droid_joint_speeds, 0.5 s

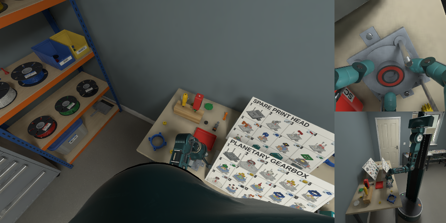R joints 31 -1 96 -38 -82 -107, 318 -220 39, 0 0 -100, 21 98 0, 55, tips 0 -34 152, 32 19 152, -32 18 152. Torso joints 839. Base. Camera 99 -17 872, 55 -13 -82, -23 -97 0

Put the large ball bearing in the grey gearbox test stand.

[0.00, 0.03, 0.45, 0.01, -0.38, -0.30, 0.66, 0.000, -0.002, 0.000, -0.003, -0.002, 0.001, 0.003, -0.002, 0.001, 0.000, 0.000, 0.000, 0.000]
